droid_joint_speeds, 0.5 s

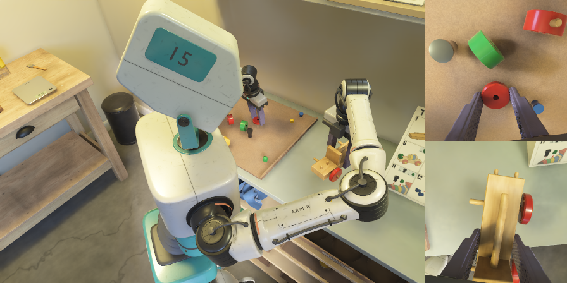R joints 107 15 -92 77 -75 96 47, 498 -50 203, 0 0 -100, 26 -97 0, 52. L joints 76 79 -86 110 -104 75 -132, 434 414 23, 16 5 -99, -26 97 1, 46. Torso joints 315. Base. Camera -5 -581 987, 15 69 -70, 94 -32 -12

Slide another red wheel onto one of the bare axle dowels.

[0.00, 0.00, 0.00, 0.00, 0.00, 0.00, 0.00, 0.68, 0.07, 0.01, 0.13, 0.00, 0.31, 0.01, -0.01, 0.72, 0.000, 0.000, 0.000, 0.000]
